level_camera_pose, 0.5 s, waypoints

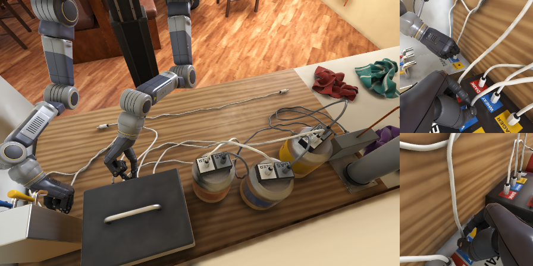R -448 686 107, -6 62 -78, 88 40 26, 0, tips 18 38 123, 17 57 124, 7 44 64, -10 41 57, -22 41 52. L -217 603 204, 33 66 -68, 94 -21 26, 0, tips 18 -35 125, 16 -55 125, 6 -44 67, -10 -40 60, -21 -40 54. Base. Camera 736, 0 85 52, 100 0 0
R388671277494562422588540526000t500500500i500500500m500500500r500500500l500500500 L446651301533566432594479526000t500500500i500500500m500500500r500500500l500500500 B500500500

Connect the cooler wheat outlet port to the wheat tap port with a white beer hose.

R389670271495561421588541525000t499510497i501489496m500501499r500502499l500501499 L449650296533565432594479526000t497496499i500502499m500500502r500499502l500500501
